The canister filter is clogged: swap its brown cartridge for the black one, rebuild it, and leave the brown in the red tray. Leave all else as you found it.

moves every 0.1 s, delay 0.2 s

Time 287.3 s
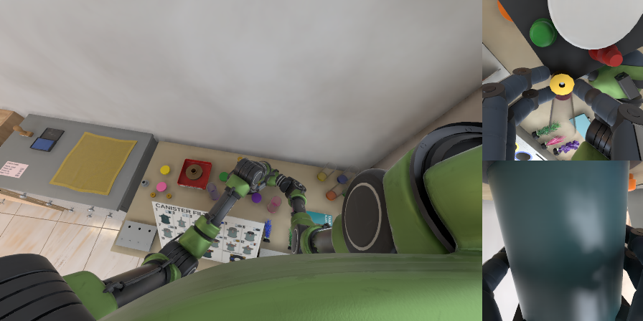C563 R516725343403520511489499401099t500445645i512561646m488561646e556652260 L526702327500600500576500565016t500518644i512482646m488486645e460650248 E486563

R500501501
hold
hold
L499500500500507500500t500494498i500506499m500504499
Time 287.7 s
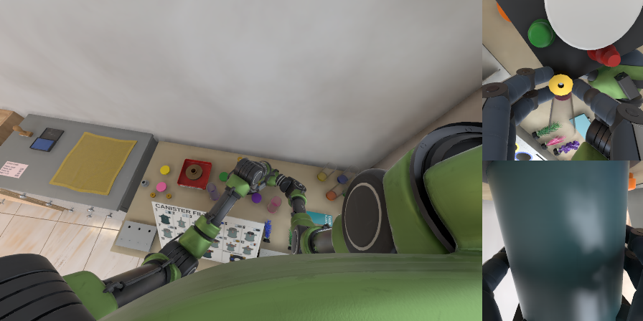C563 R516724342403520511489499401099t500445645i512561646m488561646e556652259 L526702327500600500574500567016t500517644i512482646m488485645e460650247 E486563

L499500500500514500500
L500500500500520500500
L500500500500522500500
L500500500500522499500t500492497i500507498m500505498
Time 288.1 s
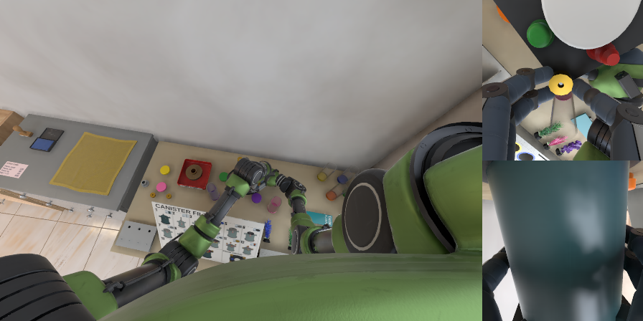C563 R516724342403520511489499401099t500445645i512561646m488561646e556652259 L526702327500600500578501563017t500517644i512482647m488485645e460650248 E486563

L500500500500523499500t500491496i500508497m500506497
L500500500500523499500t500490496i500509497m500507497
L500500500500522500500
L500500500500516500500
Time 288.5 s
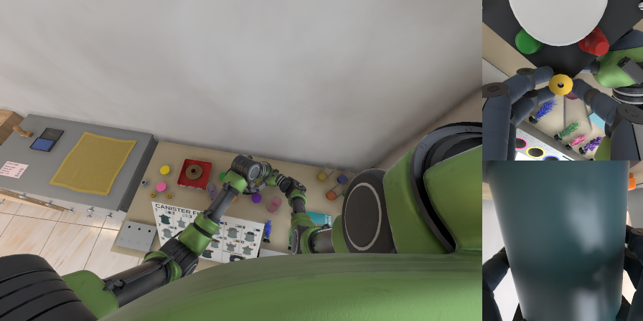C563 R516724342403520511489499401099t500445645i512561646m488561646e556652259 L526702327500600500590501543016t500517644i512482647m488485645e460650249 E486563

hold
hold
hold
hold
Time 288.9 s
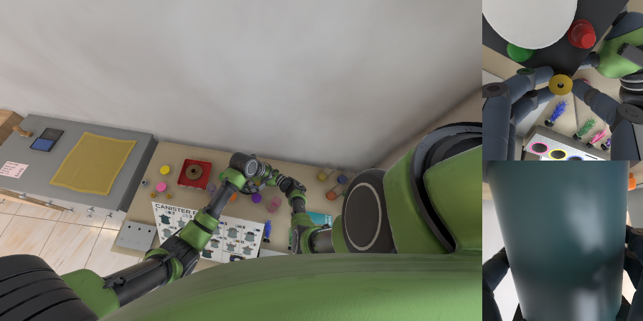C563 R516724342403520511489499401099t500445645i512561646m488561646e556652259 L526702326499600500597501524016t500517644i512482646m488486645e461649251 E486563

L500499500t500493498i500507498m500505499
Lt500498499i500502499m500502499
Lt500501500i500499500m500499500
L499500500500497499500t500502500i500498500m500498500
L499500500500485500500t500503500i500497500m500497500
L499500500500471500500t500504500i500497500m500497500
L500500500500460500500t500503500m500497500
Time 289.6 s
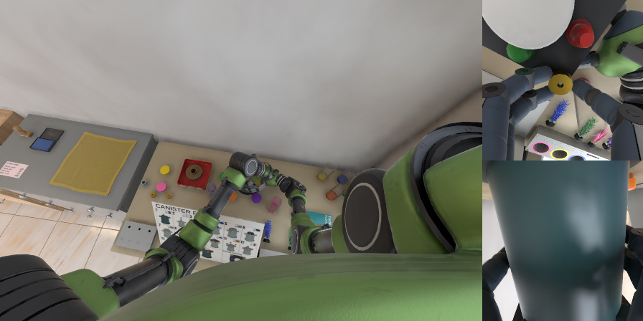C563 R516724342403520511489499401099t500445645i512561646m488561646e556652259 L526702326500600500597500525020t500519644i512480647m488484645e461649251 E486563

L500500500501457500500i500498500m500497500
L500499501501468499500t500501501m500497501
L500500500t500502501m500497501
L500500500t500502501m500497501
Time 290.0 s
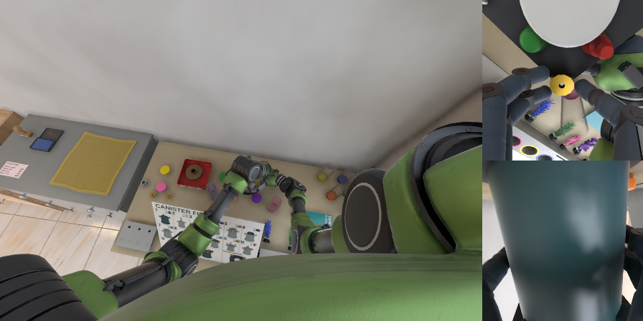C563 R516724342403520511489499401099t500445645i512561646m488561646e556652259 L526702327500600499583501556026t500522644i512477647m488480645e460650248 E486563

L500500500500498500500
Lt500501500
Lt500501500m500499500
hold
